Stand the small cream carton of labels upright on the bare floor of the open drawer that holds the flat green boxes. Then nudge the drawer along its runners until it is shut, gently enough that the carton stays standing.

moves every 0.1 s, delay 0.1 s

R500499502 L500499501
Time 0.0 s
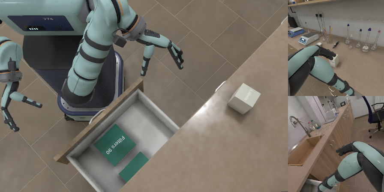C572 R412711305568542439428518433081t513490603i518589604m503590605e331685326 L512674327512578439402499479081t513510603i518411604m503411605e452699322

R500495502e500491503 L500495502
R500486503499500500500e499471509 L500487504499500500500e499491504
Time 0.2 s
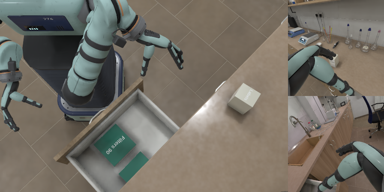C572 R412711305568542439428518433081t513490603i518589604m503590605e331685326 L512674326512578439402499479081t513510603i518411604m503411605e452699322

R500478503e499458513 L500479505e498484507
R500474504e499457515 L500474504e497481508
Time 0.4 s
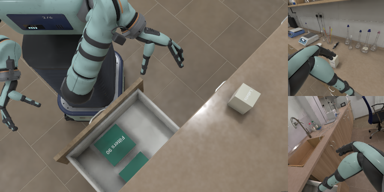C572 R412707305568541439428518433081t513490603i518589604m503590605e331679328 L512670327512578438402499479081t513510603i518411604m503411605e452696323

R500474503e498460514 L500474502e497481508
R500477500e499465512 L500478500e497484508
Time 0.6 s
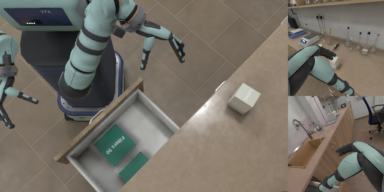C572 R412701305568541439428518432081t513490603i518589604m503590605e331669332 L512664328512577438402499479081t513510603i518411604m503411605e452691325

R500483499e500470510 L500484498e497489508
R500492499501500500500e501477507 L500491497e498496506
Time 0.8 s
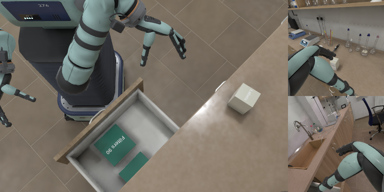C572 R412697305568541439428518433081t513490603i518589604m503590605e331660335 L512660328512577438402499479081t513510603i518411604m503411605e451687327

Re501489503 L500497499501500500500
hold
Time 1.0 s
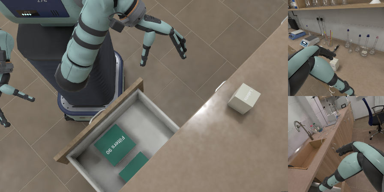C572 R412696305568541439428518433081t513490603i518589604m503590605e332655336 L512659327512578438402499479081t513510603i518411604m503411605e451685328

hold
hold
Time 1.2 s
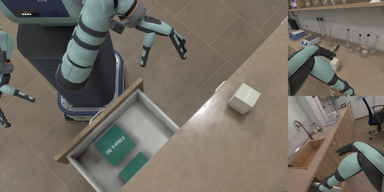C572 R412696305568541439428518433081t513490603i518589604m503590605e332654336 L512659327512578439402499479081t513510603i518411604m503411605e451686328

hold
R499498502 L501498502
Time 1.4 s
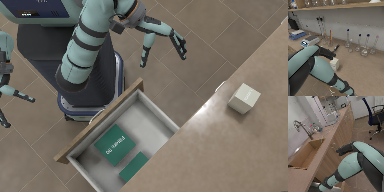C572 R412696305568541439428518433081t513490603i518589604m503590605e332654337 L512659326512578439402499479081t513510603i518411604m503411605e451686328

L504502499499498500500
L510507494499495500500e510516498
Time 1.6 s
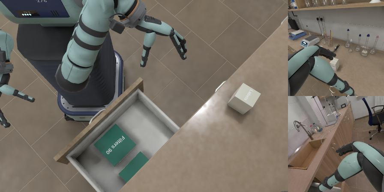C572 R411696305568541439428518433081t513490603i518589604m503590605e332654337 L512659326512578439402499479081t513510603i518411604m503411605e451686328

L518514490499493500500e519526497
L526521488498490499500e527536499
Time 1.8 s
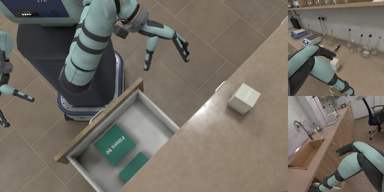C572 R411696305568541439428518433081t513490603i518589604m503590605e331654337 L515661325515578439403499474081t513510603i518411604m503411605e453689328

L533527487497487499500e533545502
L538534488496486498500e539552508
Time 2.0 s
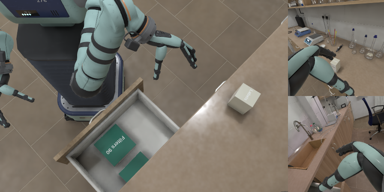C572 R411696305568541439428518433081t513490603i518589604m503590605e331654337 L521667321521577439406499466081t513510603i518411604m503411605e459696327

L542540491496485497500e544558516
L546544496496485497500e548560525
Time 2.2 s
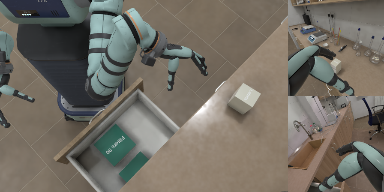C572 R411696305568541439428518433081t513490603i518589604m503590605e331654337 L531675318529575440410499456081t513510603i518411604m503411605e467707328

L548548502496485497500e550559535
L548550508496486496500e550557546
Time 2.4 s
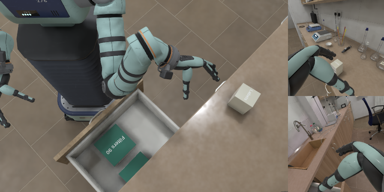C572 R412696305568541439428518433081t513490603i518589604m503590605e331654337 L541686317537572442416500446081t513510603i518411604m503411605e478720333

L547549514496487496500e549551555
L544548521496488496500e546542561
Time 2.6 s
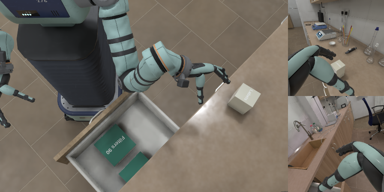C572 R412696305568541439428518433081t513490603i518589604m503590605e331654337 L552697319546570445422501437081t513510603i518411604m503411605e489733343

L540545526496489497500e541534564
L535539529497490497500e536523563
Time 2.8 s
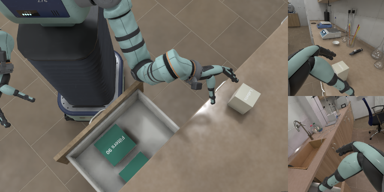C572 R412696305568541439428518433081t513490603i518589604m503590605e331654337 L562708323553567447429501430081t513510603i518411604m503410605e499742356

L530533529498492498500e531514558
L524527528498493499500e525508551
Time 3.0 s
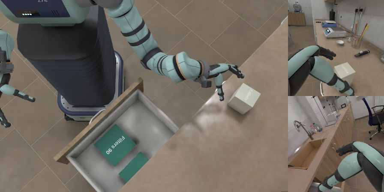C572 R412696305568541439428518433081t513490603i518589604m503590605e331654337 L570717330558565450434501425081t513510603i518411604m503410605e508748370

L519521525499494499500e519503542
L514515520499496499500e514500533
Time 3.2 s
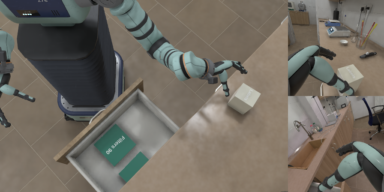C572 R412696305568541439428518433081t513490603i518589604m503590605e331654337 L576723336561564452438500422081t513510603i518411604m503410605e514750382

L508509513499497500500e509499521
L503503507
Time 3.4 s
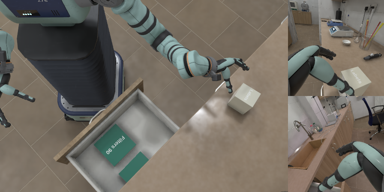C572 R412696305568541439428518433081t513490603i518589604m503590605e331654337 L579726339562563454440500420081t513510603i518411604m503410605e517750390

L500499503
hold
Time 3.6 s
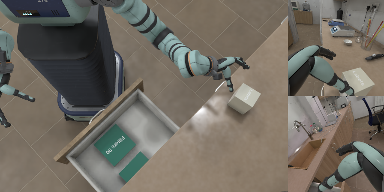C572 R412696305568541439428518433081t513490603i518589604m503590605e331654337 L580727340563563454441500419081t513510603i518411604m503410605e518750392

hold
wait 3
L498496502
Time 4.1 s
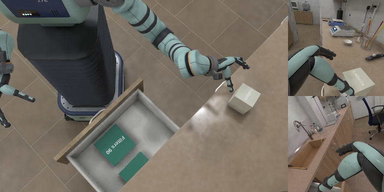C572 R412696305568541439428518433081t513490603i518589604m503590605e331654337 L580727340563563454441500419081t513510603i518411604m503410605e518750392

hold
L498497501
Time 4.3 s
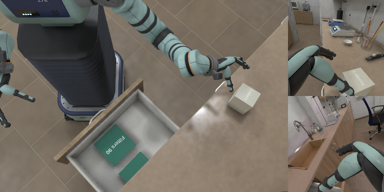C572 R412696305568541439428518433081t513490603i518589604m503590605e331654337 L579727340563563454441500419081t513510603i518411604m503410605e518750392

hold
hold
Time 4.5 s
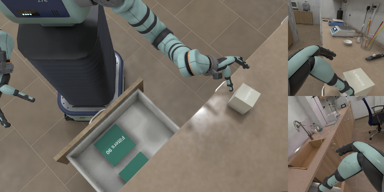C572 R412696305568541439428518433081t513490603i518589604m503590605e331654337 L579726340563563454441500419081t513510603i518411604m503410605e518750392

L499499500
L501505495
L504511488e495502494
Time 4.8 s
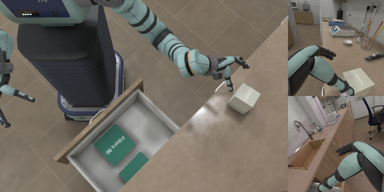C572 R412696305568541439428518433081t513490603i518589604m503590605e331654337 L579726340563563454441500419081t513510603i518411604m503410605e518750392

L509516484e493502490
L512520483e494502490
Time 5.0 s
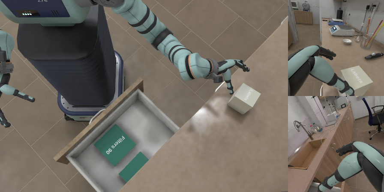C572 R412696305568541439428518433081t513490603i518589604m503590605e331654337 L580729338563563454441500419081t513510603i518411604m503410605e517750390

L515519485e496500491
L516516488e498499492
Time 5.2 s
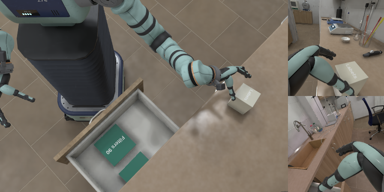C572 R412696305568541439428518433081t513490603i518589604m503590605e331654337 L583734333562563454441500419081t513510603i518411604m503410605e515751388

L513511491e499499493
L508508494
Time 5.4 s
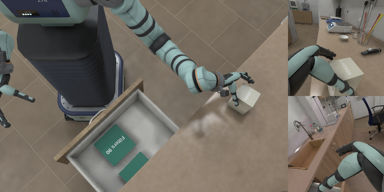C572 R412696305568541439428518433081t513490603i518589604m503590605e331654337 L587738330563563454441500419081t513510603i518411604m503410605e515750386

L504503498
L501499500
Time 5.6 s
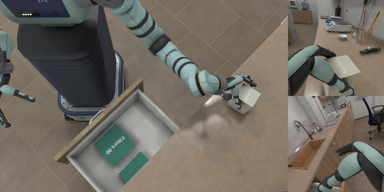C572 R412696305568541439428518433081t513490603i518589604m503590605e331654337 L589740329562563454441500419081t513510603i518411604m503410605e515750385

hold
Lt500498501i500502501m500503500
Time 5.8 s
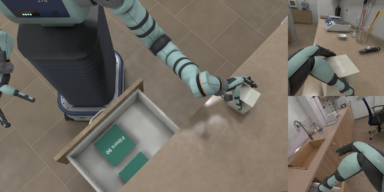C572 R412696305568541439428518433081t513490603i518589604m503590605e331654337 L590741328562563454441500419081t513510603i518411604m503410605e515750385

Lt500492501i500508501m500508500
Lt500489501i500511501m500512500
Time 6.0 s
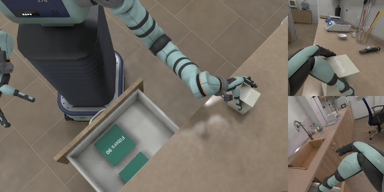C572 R412696305568541439428518433081t513490603i518589604m503590605e331654337 L590741328562563454441500419081t513510603i518411604m503411605e515750385

Lt500488500i500512500m500512500
Lt500488500i500511500m500512500
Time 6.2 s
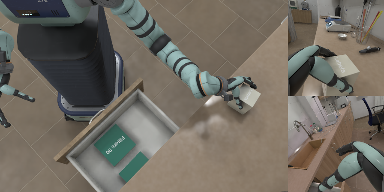C572 R412696305568541439428518433081t513490603i518589604m503590605e331654337 L590741328562563454441500419073t513504605i518419606m503417605e515750385

Lt500498500i500501500m500501500
Lt500492500i500504500m500503500
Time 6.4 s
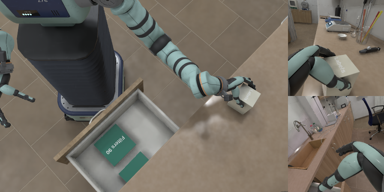C572 R412696305568541439428518433081t513490603i518589604m503590605e331654337 L590741328562563454441500419059t513497604i518425605m503425605e515750385

Lt500486500i500508500m500503500
Lt501482499i500511499m500506499
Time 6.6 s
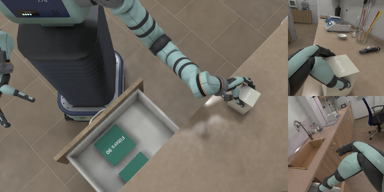C572 R412696305568541439428518433081t513490603i518589604m503590605e331654337 L590741328563563454441500419057t513496605i518426605m503425605e515750385

Li500510500
Lt501483498i500512499m500507499
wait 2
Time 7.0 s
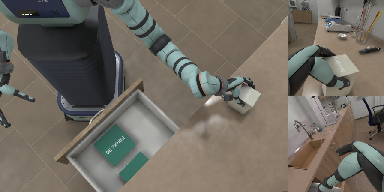C572 R412696305568541439428518433081t513490603i518589604m503590605e331654337 L590741328562563454441500419055t513494605i518427605m503426605e515750385

L493487500t501483499
L485475498
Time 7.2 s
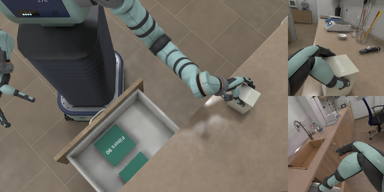C572 R412696305568541439428518433081t513490603i518589604m503590605e331654337 L589740328562563454441500419055t513494604i518427605m503427605e515750385

L473472494
L462475492e481502478
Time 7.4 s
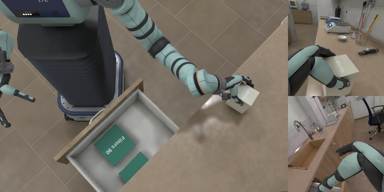C572 R412696305568541439428518433081t513490603i518589604m503590605e331654337 L585735327562563454441500419055t513494604i518428605m503427605e514750382

L454484490e471506477
L450495488e463510479
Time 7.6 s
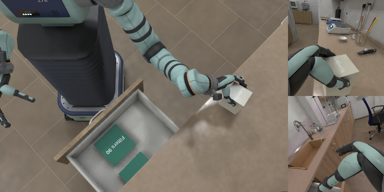C572 R412696305568541439428518433081t513490603i518589604m503590605e331654337 L576730325563563454441500419055t513494604i518428605m503427605e510751378

L450501488500501500500
L453502489500503500500
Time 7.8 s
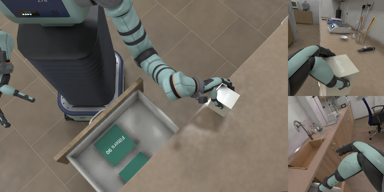C572 R412696305568541439428518433081t513490603i518589604m503590605e331654337 L565730323562563454440500420055t513494605i518428605m503427605e502753373

L461502492500509500500
L468502494500515500500
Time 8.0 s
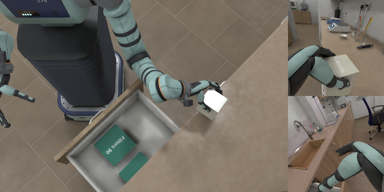C572 R412696304568541439428518433081t513490603i518589604m503590605e331654337 L556731320561563451437500422055t513494605i518428605m503427605e494755372

R500498502 L471501495500518500500
L472501495500518500500
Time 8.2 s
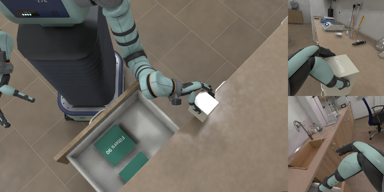C572 R412696305568541439428518433081t513490603i518589604m503590605e331654337 L549731319554563444428500430055t513494605i518428605m503427605e491757375

L472501494500518500500
L472502494500518501500
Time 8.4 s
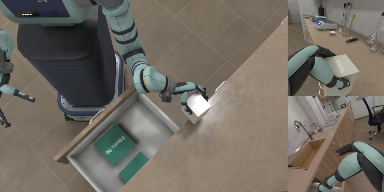C572 R412696305568541439428518433081t513490603i518589604m503590605e332654337 L543732318547563437420500441055t513494605i518428605m503427605e489759379

L472502495500518501500e499505517
L471501495500519500500
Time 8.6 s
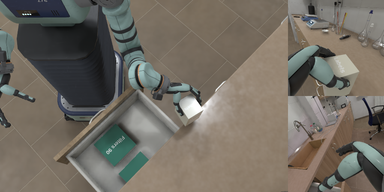C572 R412696305568541439428518433081t513490603i518589604m503590605e332654337 L536733316537563432412500452055t513494605i518428605m503427605e488761382

L472502495500519500500e506503519
L473504495500518500500e509502519
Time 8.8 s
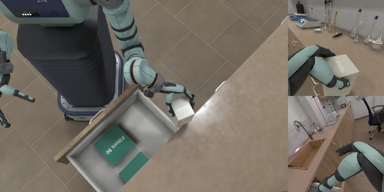C572 R412696305568541439428518433081t513490603i518589604m503590605e332654337 L530733314528563427406500465055t513494605i518428605m503427605e488762386

L473506494500518500500e510502520
L474508494500519501500
